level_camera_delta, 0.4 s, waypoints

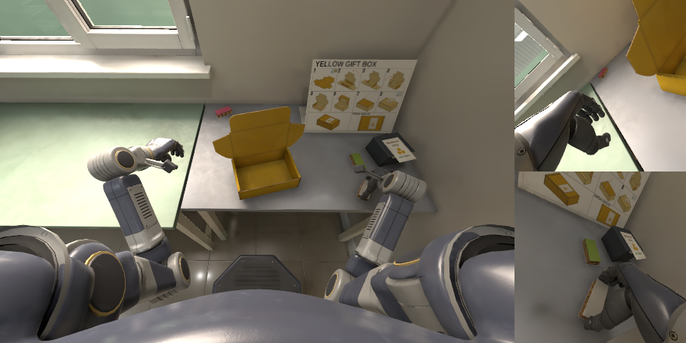R 417 613 310, 0 100 1, 55 0 84, 79, tips 15 0 125, 21 94 127, 4 94 125, -13 95 122, -28 96 107. L -280 518 367, 3 99 16, -17 17 -97, 32, tips 14 -24 124, 21 -70 125, 4 -71 125, -13 -71 122, -28 -73 109. Base. Head 0 58. Camera 645, 0 85 53, 100 0 0

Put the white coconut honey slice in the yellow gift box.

R500513499499501500485t500507500i500500499m500497500r500495500l500496502 L500500500500500500501t500500500i500500500m500500500r500500500l500500500 B500500500
